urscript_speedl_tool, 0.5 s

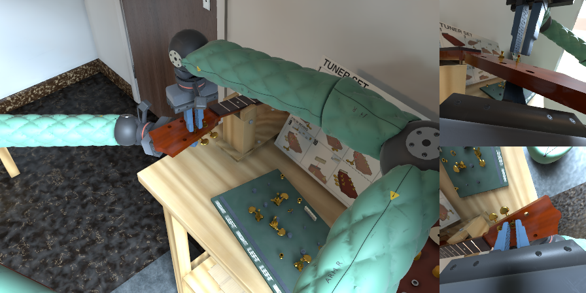R -68 682 751, 0 100 0, -87 0 -49, 14. L -77 746 756, 90 -17 -40, -41 0 -91, 0. Base. Camera 1719, -1 71 70, 100 1 0

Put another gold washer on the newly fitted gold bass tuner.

speedl(in_tool([-0.001, -0.001, 0.021, 0.00, 0.00, 0.00]), a=5) # right
rq_move(228) # right
speedl(in_tool([-0.002, 0.000, 0.000, 0.00, 0.00, 0.00]), a=5) # left
rq_move(255) # left
set_base([0.000, 0.000, 0.000])
